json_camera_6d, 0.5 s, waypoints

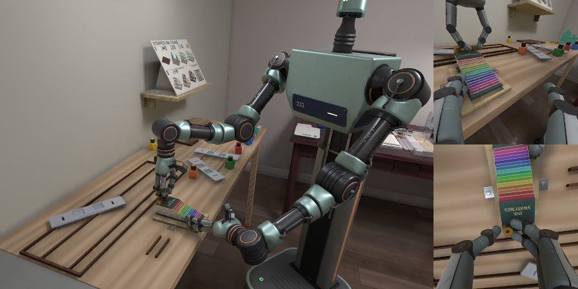R -177 170 987, -5 92 39, -42 33 -84, 15, tips 0 -17 146, 12 16 147, -12 16 147. L -24 237 942, -51 -15 85, 86 -16 48, 126, tips 0 75 145, 12 -74 147, -12 -74 147. Base. Camera 615, 5 -92 -39
{"right": {"position": [-0.177, 0.170, 0.987], "rotation": [0.906, 0.205, -0.371, -0.421, 0.334, -0.843], "gripper": 0.015, "thumb": [0.000, -0.017, 0.146], "index": [0.012, 0.016, 0.147], "middle": [-0.012, 0.016, 0.147]}, "left": {"position": [-0.024, 0.237, 0.942], "rotation": [-0.059, -0.975, -0.212, 0.860, -0.158, 0.485], "gripper": 0.126, "thumb": [0.000, 0.075, 0.145], "index": [0.012, -0.074, 0.147], "middle": [-0.012, -0.074, 0.147]}, "base": [0.000, 0.000, 0.000]}

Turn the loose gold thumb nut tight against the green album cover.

{"right": {"position": [-0.179, 0.169, 0.986], "rotation": [0.797, -0.197, 0.571, 0.602, 0.339, -0.722], "gripper": 0.016, "thumb": [0.000, -0.017, 0.146], "index": [0.012, 0.016, 0.147], "middle": [-0.012, 0.017, 0.147]}, "left": {"position": [-0.024, 0.236, 0.942], "rotation": [-0.059, -0.975, -0.213, 0.860, -0.158, 0.485], "gripper": 0.126, "thumb": [0.000, 0.075, 0.145], "index": [0.012, -0.073, 0.147], "middle": [-0.012, -0.074, 0.146]}, "base": [0.000, 0.000, 0.001]}
